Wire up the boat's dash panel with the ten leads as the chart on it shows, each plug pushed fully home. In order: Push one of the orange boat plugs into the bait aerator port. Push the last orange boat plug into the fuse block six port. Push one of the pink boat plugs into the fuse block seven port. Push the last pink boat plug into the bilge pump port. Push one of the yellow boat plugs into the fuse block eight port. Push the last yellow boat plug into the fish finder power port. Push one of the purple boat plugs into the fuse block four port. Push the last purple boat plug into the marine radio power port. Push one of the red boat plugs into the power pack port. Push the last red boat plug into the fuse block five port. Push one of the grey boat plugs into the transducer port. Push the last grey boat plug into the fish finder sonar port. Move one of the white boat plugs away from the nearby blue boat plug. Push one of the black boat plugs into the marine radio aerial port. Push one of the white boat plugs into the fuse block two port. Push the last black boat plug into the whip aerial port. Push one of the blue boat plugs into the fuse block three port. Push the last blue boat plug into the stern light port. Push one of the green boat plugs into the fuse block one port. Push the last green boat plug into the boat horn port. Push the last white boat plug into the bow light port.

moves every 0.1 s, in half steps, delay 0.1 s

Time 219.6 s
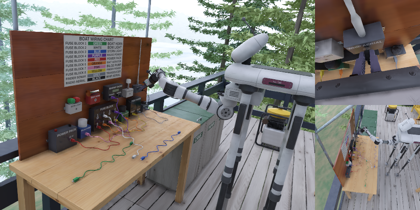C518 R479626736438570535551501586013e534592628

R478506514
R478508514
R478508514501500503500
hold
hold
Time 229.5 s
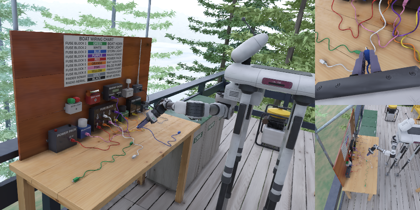C518 R486659622430571492490501599013e561596545

R417472571502538501500e470492534
R410472560502538501500
R406478555500538500500
R406484555500538500500
R405496557502538501500
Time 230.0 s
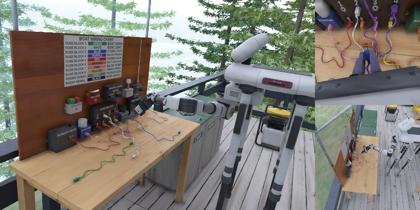C518 R464653639431571515523502597013e552595554

R407504555502536501500e459520552
R420512549502534501500e461522552
R433516543502528501500
R450516530500516500500
R465514518
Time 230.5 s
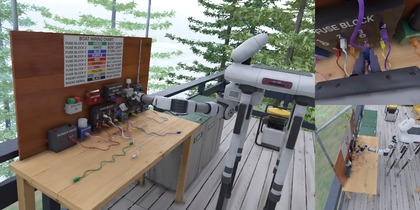C518 R443655652439571535550501587013e542600567

R483508507
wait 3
R500500500
hold
R503500492
R508500477
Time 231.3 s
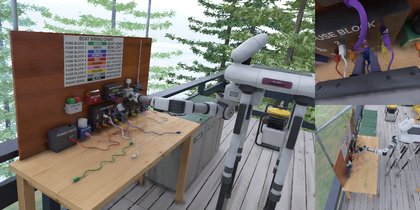C518 R440656654439571535551501586013e539602571

R512500464
R515500461502500501500
R515500461
R513500462
R503498473
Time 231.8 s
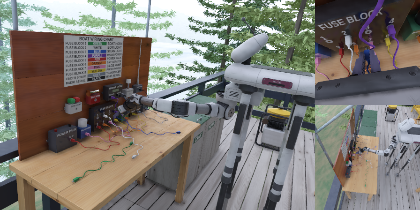C518 R443657646439571535551501586013e544602563

R487498494
R473500510
R469502517
R470500519
R472498520
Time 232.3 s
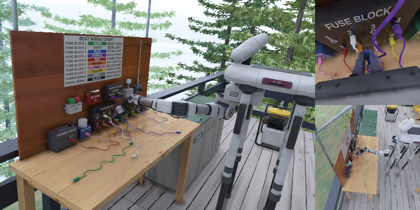C518 R439656644439571535551501586013e543603565

R482498523
R495500528499500502500
R507500530
R514500528
R513500519
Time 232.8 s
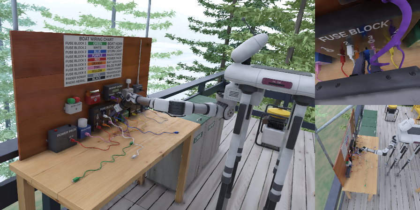C518 R436656650438570535551501586013e539604571

hold
R501500503
hold
hold
R495500503
R491500508501500498500
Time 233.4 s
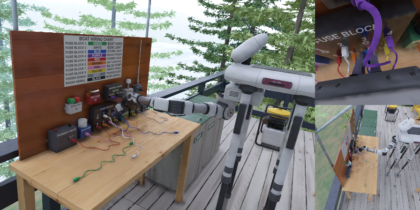C518 R438656653438570535551501586013e539603571

R486500510
R486500510
R487500506
R490500505
R490502505
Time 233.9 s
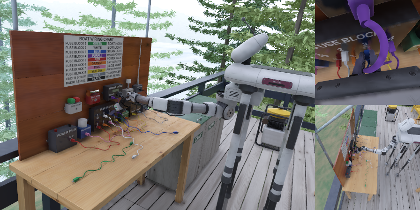C518 R435656655439571535551501586013e537604575

R489502507
hold
R492502506499500502500
hold
hold
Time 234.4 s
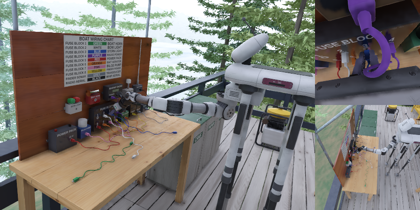C518 R434656655439572535550501586013e537605576

R485504508
R479504512
R476504515
R473506516
R477506513
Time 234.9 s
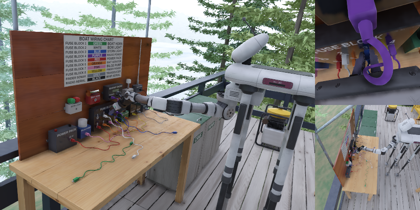C518 R433656656440572534551501586013e536605578

R477506513
hold
hold
R484504509
R489502507
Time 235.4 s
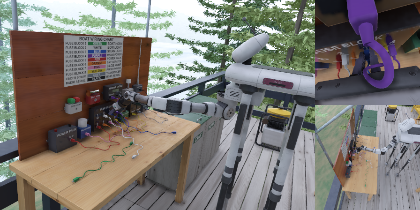C518 R433656656440573534550501586013e536605578

R497502503
R502500501
R503500499
hold
hold
R502500501
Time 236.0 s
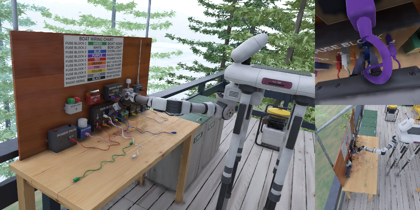C518 R433656656439571535550501586013e536605577

hold
R500500500
R500500500500500500510
R500500500500500500507
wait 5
R505500497
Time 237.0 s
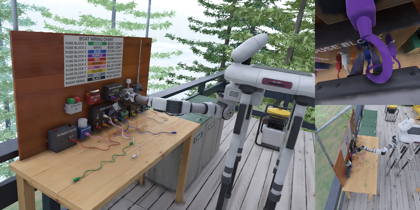C518 R433657656439571535551501586020e537605577

R508500494500500500480
hold
R505500497
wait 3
R500500500
R495502503
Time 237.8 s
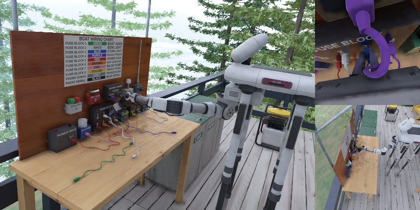C518 R433657655438570535550501586013e537605576

R492502506
R487504508
R482504511
R479504512
hold
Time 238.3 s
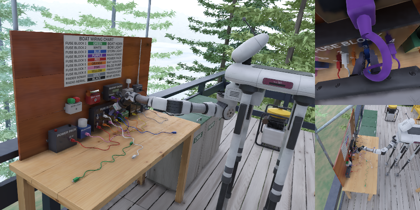C518 R433656655440572534551501586013e536605577

R479504512
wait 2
R484504509
R490502505
R495502503
R500500500
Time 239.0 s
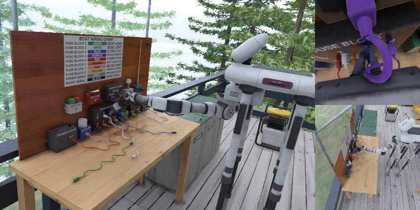C518 R433657655440572534551501586013e536605577

R502500501
hold
hold
R501500498500500500513
hold
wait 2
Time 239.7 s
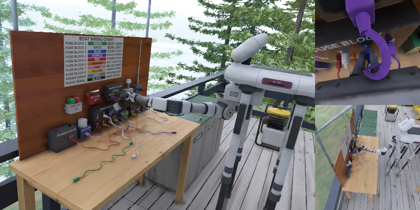C518 R433657655439571535550501586013e537605576

R503500499
hold
R503496499
R511486493
R524472485
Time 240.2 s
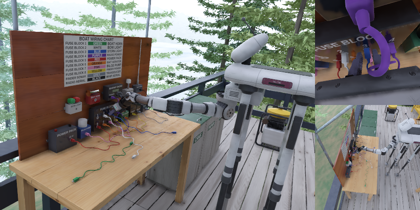C518 R434656655439571535550501586026e537604576

R539456477
R548448472
R553442469e536454451
R555440468e543450449
R560442467
